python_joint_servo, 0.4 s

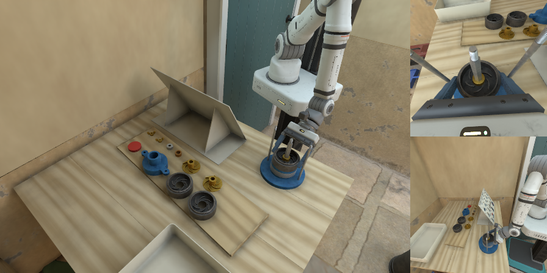R joints -61 37 130 -120 42 -14, 413 377 81, 74 15 -65, 19 -98 0, 95. Torso joints 574. Base. Camera 1022 757 778, -41 -62 -67, -84 55 0
arm.servo_j([-1.073, 0.653, 2.267, -2.088, 0.735, -0.249])
arm.gripper.move(0.095)
torso.move(0.574)
base.move(0.000, 0.000, 0.000)

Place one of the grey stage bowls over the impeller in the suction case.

arm.servo_j([-1.073, 0.656, 2.266, -2.089, 0.736, -0.247])
arm.gripper.move(0.110)
